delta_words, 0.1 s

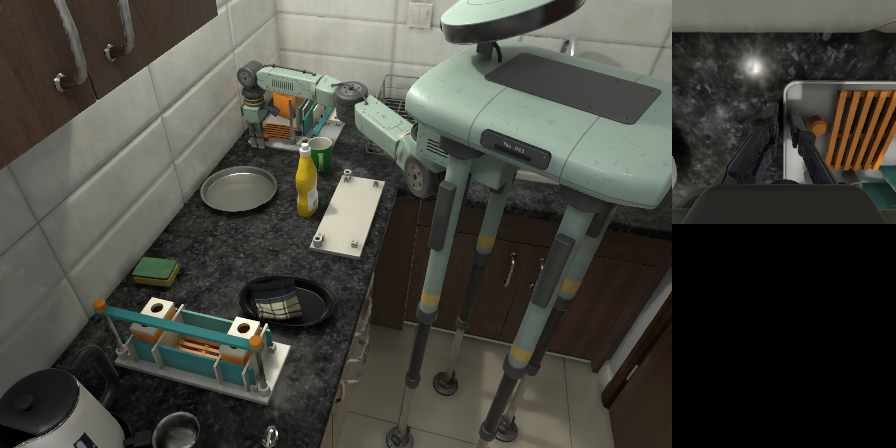R -269 886 1466, 0 100 0, 27 0 96, 14. Base. Camera 907, 0 65 76, 100 0 0

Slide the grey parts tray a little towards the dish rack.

R right 0 B500500500
